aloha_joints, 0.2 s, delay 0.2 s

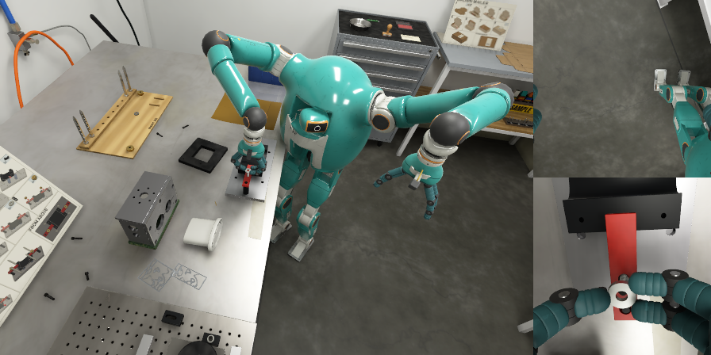R joints 120 43 -102 101 -70 69 136, 429 -45 1000, 5 -4 -100, -50 86 -6, 13, tips 0 -17 129, 12 13 130, -12 14 131. L joints 2 129 17 94 -51 95 -75, 352 435 1193, 1 0 -100, 0 -100 0, 126, tips 0 75 145, 12 -74 147, -12 -74 147. Torso joints 482. Base. Camera 998 423 1804, -55 -37 -75, -63 77 8
[0.038, 2.253, 0.303, 1.642, -0.888, 1.652, -1.314, 1.00, 0.000, 0.075, 0.145, 0.012, -0.074, 0.147, -0.012, -0.074, 0.147, 2.088, 0.743, -1.778, 1.771, -1.221, 1.207, 2.365, 0.10, 0.000, -0.017, 0.129, 0.012, 0.013, 0.130, -0.012, 0.014, 0.131, 0.482, 0.000, 0.000, 0.000]

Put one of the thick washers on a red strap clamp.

[0.038, 2.253, 0.303, 1.641, -0.888, 1.652, -1.314, 1.00, 0.000, 0.075, 0.145, 0.012, -0.074, 0.147, -0.012, -0.074, 0.147, 2.064, 0.727, -1.793, 1.774, -1.246, 1.180, 2.380, 0.00, 0.000, -0.015, 0.128, 0.012, 0.011, 0.129, -0.012, 0.011, 0.129, 0.482, 0.000, 0.000, 0.000]
